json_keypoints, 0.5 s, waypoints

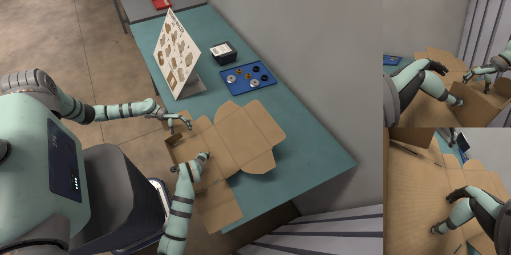R 449 -31 794, 8 -7 -99, 75 66 1, 71, tips 12 -3 104, 18 81 105, 3 80 105. L 421 133 847, 5 -92 -38, -93 9 -35, 71, tips 13 4 104, 18 -80 105, 4 -80 105. Base. Camera 323 -265 1589, 17 47 -87, 92 -39 -3
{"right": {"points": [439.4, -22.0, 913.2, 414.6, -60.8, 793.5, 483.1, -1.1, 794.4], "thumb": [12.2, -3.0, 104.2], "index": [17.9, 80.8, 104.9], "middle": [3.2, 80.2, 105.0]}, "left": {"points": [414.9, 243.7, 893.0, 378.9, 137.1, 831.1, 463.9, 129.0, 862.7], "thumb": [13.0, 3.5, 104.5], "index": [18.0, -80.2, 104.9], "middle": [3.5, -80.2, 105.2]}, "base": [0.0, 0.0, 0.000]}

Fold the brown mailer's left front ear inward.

{"right": {"points": [439.0, -23.6, 906.7, 419.9, -57.0, 786.8, 477.3, -7.3, 787.9], "thumb": [16.3, 2.6, 105.3], "index": [18.4, 79.9, 104.7], "middle": [3.3, 80.5, 105.1]}, "left": {"points": [415.8, 177.1, 882.0, 364.4, 79.6, 817.2, 446.5, 59.5, 842.2], "thumb": [13.1, 0.3, 104.4], "index": [18.0, -80.7, 105.4], "middle": [3.5, -80.4, 105.2]}, "base": [0.1, 0.0, 0.000]}
